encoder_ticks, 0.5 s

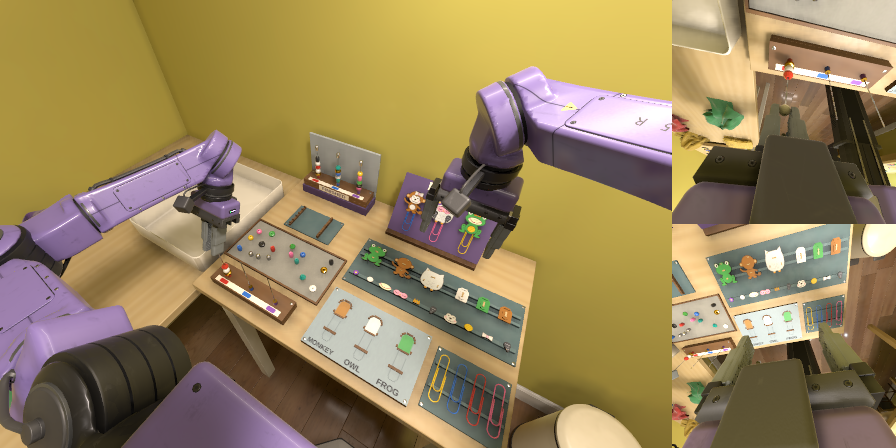R joints 134 2 58 77 113 93 -151, 488 39 286, 0 0 -100, 0 -100 0, 94. L joints 135 98 44 108 27 153 131, 317 489 136, -43 -1 -90, 2 -100 0, 15. Torso joints 770. Base. Camera 118 42 653, 57 36 -74, 53 -85 0
3573,2065,2702,2929,3335,3105,331,94,3581,3158,2550,3277,2352,3789,3538,15,770,0,0,2048

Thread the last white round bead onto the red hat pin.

3573,2066,2702,2930,3335,3105,331,94,3641,3158,2402,3260,2462,3604,3673,11,770,0,0,2048
